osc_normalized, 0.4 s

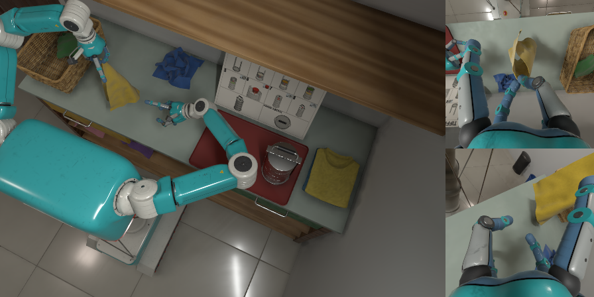R 389 -114 132, -22 85 -48, 97 25 0, 34, tips 0 -24 123, 96 0 108, 0 24 123, -90 0 114. L 405 81 356, -1 0 -100, -64 77 1, 0, tips 0 4 123, 79 0 121, 0 -7 123, -75 0 122. Base. Camera -44 -583 1330, 31 14 -94, 40 -92 0

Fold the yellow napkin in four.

[-0.002, 0.000, 0.004, 0.003, 0.001, -0.006, 0.45, 0.000, 0.000, 0.000, 0.000, 0.000, 0.000, 0.000, 0.000, 0.000, 0.000, 0.000, 0.000, -0.002, 0.003, 0.014, 0.000, 0.002, 0.046, 1.00, 0.000, 0.000, 0.000, 0.000, 0.000, 0.000, 0.000, 0.000, 0.000, 0.000, 0.000, 0.000, 0.000, 0.000, 0.000]
